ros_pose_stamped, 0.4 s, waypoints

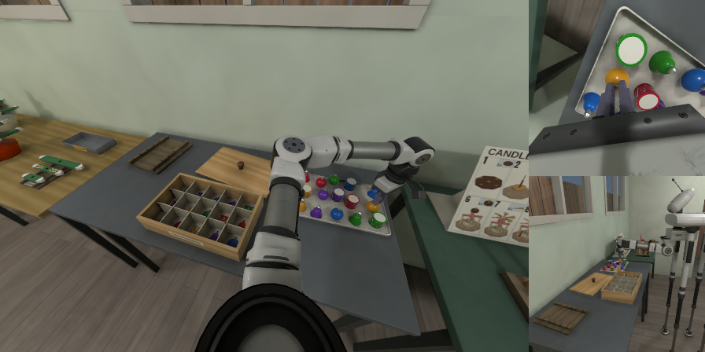R 684 -379 64, 0 1 -100, -51 86 1, 9. Base. Camera 252 6 582, 71 5 -70, 8 -100 0
pose: {position: {x: 0.6841, y: -0.3789, z: 0.0640}, orientation: {x: -0.267, y: 0.964, z: 0.006, w: 0.003}}
gripper: {position: 0.0091}
base: {forward: 0.0000, left: 0.0000, turn_left: 0.000}

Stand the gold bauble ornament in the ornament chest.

pose: {position: {x: 0.6838, y: -0.3759, z: 0.1149}, orientation: {x: -0.267, y: 0.964, z: 0.006, w: 0.003}}
gripper: {position: 0.0072}
base: {forward: 0.0000, left: -0.0001, turn_left: 0.000}
